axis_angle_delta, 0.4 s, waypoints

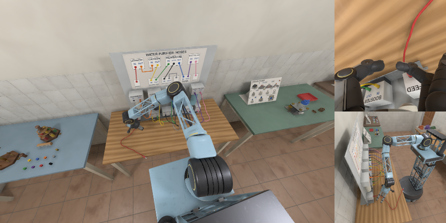R 699 307 896, 22 -13 -97, 66 75 5, 25, tips 0 -25 158, 30 123 158, 0 23 160, -30 125 157. Base. Head -16 50. Camera 14 182 1901, 62 -18 -77, -28 -96 0

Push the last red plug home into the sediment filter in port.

position: -9.1 -0.7 -0.3; rotation: -0.04 -0.03 -1.00 31.1; gripper: 2.4; thumb: 0.0 0.0 0.0; index: 0.0 0.2 -0.2; middle: 0.0 0.0 0.0; ring: 0.0 0.0 0.0
